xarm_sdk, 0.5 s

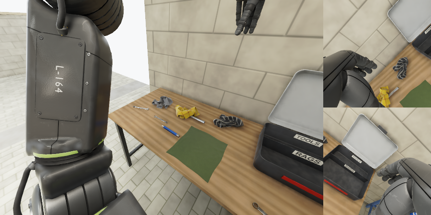R 471 -274 640, 0 0 -100, 100 0 0, 81, tips 13 -10 103, 18 89 104, 3 90 105, -11 90 102, -24 88 86. L 537 172 623, 0 0 -100, -100 0 0, 81, tips 13 10 103, 18 -89 104, 3 -90 105, -11 -90 102, -24 -88 86. Base. Head 45 35. Camera 115 62 636, 58 58 -58, 71 -71 0
right.set_servo_cartesian([470.9, -273.9, 639.7, 179.9, -0.1, 90.0])
right.set_gripper_position(850)
right.move_thumb(12.5, -10.3, 103.3)
right.move_index(17.8, 89.0, 104.3)
right.move_middle(3.3, 89.6, 105.3)
right.move_ring(-10.6, 89.9, 102.2)
right.move_little(-23.7, 87.8, 85.8)
left.set_servo_cartesian([536.8, 171.7, 622.5, 179.9, 0.1, -90.0])
left.set_gripper_position(850)
left.move_thumb(12.6, 10.4, 103.3)
left.move_index(17.7, -89.0, 104.3)
left.move_middle(3.3, -89.5, 105.2)
left.move_ring(-10.5, -90.1, 102.1)
left.move_little(-23.7, -87.9, 85.7)
base.move(0.0, 0.0, 0.0)
head.move(45.0, 35.1)

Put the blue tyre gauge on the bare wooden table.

right.set_servo_cartesian([469.9, -274.3, 640.2, 179.8, -0.1, 90.0])
left.set_servo_cartesian([535.9, 170.6, 623.4, 179.9, 0.1, -90.0])
base.move(36.8, 47.6, 1.2)
